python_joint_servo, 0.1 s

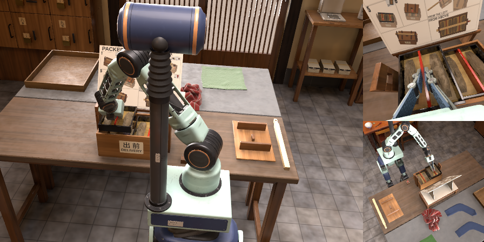R joints -74 37 -21 111 -67 25 119, 469 389 979, 67 1 -74, 1 -100 0, 7. Torso joints 405. Base. Camera -884 44 1931, 82 3 -58, 7 -100 5
arm.servo_j([-1.293, 0.644, -0.367, 1.930, -1.162, 0.439, 2.074])
arm.gripper.move(0.007)
torso.move(0.405)
base.move(0.000, 0.000, 0.000)

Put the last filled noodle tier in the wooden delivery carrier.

arm.servo_j([-1.298, 0.651, -0.372, 1.930, -1.168, 0.434, 2.086])
arm.gripper.move(0.000)
